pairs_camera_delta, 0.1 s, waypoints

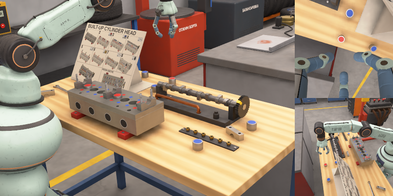R 91 -289 1779, 6 92 38, -56 -29 78, 44, tips 0 -30 146, 26 15 147, -26 15 146. Base. Camera 655, -6 -92 -38

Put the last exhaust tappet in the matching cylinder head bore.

position x=+9 y=+30 z=+12 rotation rx=+0.1 ry=+2.2 rz=+0.4 grip=+1 thumb thumb_x=+0 thumb_y=-1 thumb_z=+0 index index_x=+0 index_y=+0 index_z=+0 middle middle_x=+1 middle_y=+0 middle_z=+0 | base forward=+0 left=+0 turn_left=+0.0
